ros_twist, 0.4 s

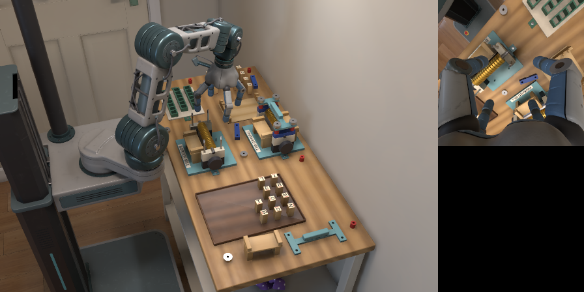R 458 75 162, -11 2 -99, 99 5 -11, 122, tips 0 -71 158, 70 0 158, 0 70 158, -70 0 157. Base. Camera 73 -1135 1141, 23 70 -68, 95 -31 0

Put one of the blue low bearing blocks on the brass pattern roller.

twist: {linear: {x: 0.064, y: 0.055, z: -0.096}, angular: {x: 0.16, y: 0.08, z: 0.92}}
gripper: {position: 0.123}
thumb: {thumb_x: 0.000, thumb_y: 0.000, thumb_z: 0.000}
index: {index_x: 0.000, index_y: 0.000, index_z: 0.000}
middle: {middle_x: 0.000, middle_y: 0.000, middle_z: 0.000}
ring: {ring_x: 0.000, ring_y: 0.000, ring_z: 0.000}
cmd_vel: {linear: {x: 0.000, y: 0.000}, angular: {z: 0.000}}
